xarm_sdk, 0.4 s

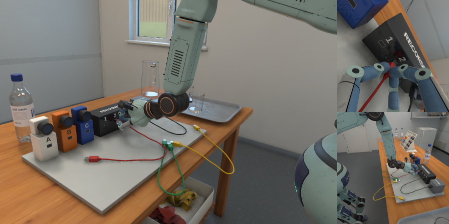R 654 11 71, 89 0 -46, 21 -89 41, 4, tips 0 -15 145, 1 1 139, -11 8 144. Base. Camera 95 548 389, 52 -78 -34, -82 -56 5
arm.set_servo_cartesian([653.9, 10.8, 71.1, 138.2, -52.0, 48.5])
arm.set_gripper_position(25)
arm.move_thumb(0.0, -15.0, 144.6)
arm.move_index(1.3, 1.2, 138.7)
arm.move_middle(-10.8, 8.2, 144.3)
base.move(0.0, 0.0, 0.0)

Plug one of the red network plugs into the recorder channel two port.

arm.set_servo_cartesian([666.1, 10.8, 69.8, 138.3, -52.1, 48.5])
arm.set_gripper_position(28)
arm.move_thumb(-1.0, 7.6, 130.5)
arm.move_index(-5.4, -0.7, 135.6)
arm.move_middle(11.6, -17.4, 120.8)
